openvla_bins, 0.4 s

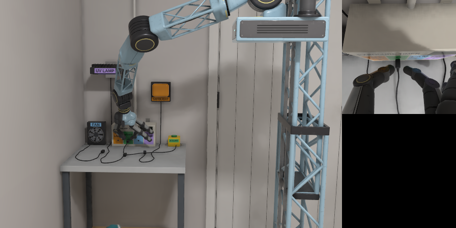R -233 122 2264, 4 79 62, 99 4 -10, 21, tips 0 -23 175, 30 125 156, 0 21 178, -30 125 157. Base. Camera 534, 0 -99 -15

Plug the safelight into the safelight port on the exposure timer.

156 120 77 123 117 128 39 128 128 128 128 128 128 128 128 128 128 127 129 128 128 128
